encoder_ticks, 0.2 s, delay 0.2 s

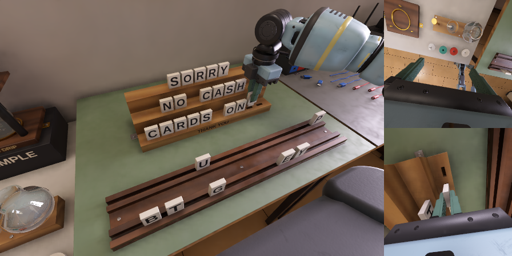R joints 121 59 -89 84 91 -94 -64, 556 -416 942, 0 0 -100, -100 1 0, 11. L joints 14 119 34 111 123 -95 35, 402 381 1117, 0 0 -100, 0 -100 0, 110. Torso joints 387. Base. Head -24 46. Camera 195 -33 1291, 63 -28 -72, -41 -91 0
3426,2716,1041,3003,3085,983,1317,11,2202,3407,2439,3307,3443,972,2442,110,387,0,0,2048,1774,2572

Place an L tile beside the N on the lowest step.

3406,2719,1039,3006,3077,1002,1317,0,2202,3407,2439,3307,3443,971,2442,110,387,0,0,2048,1774,2572
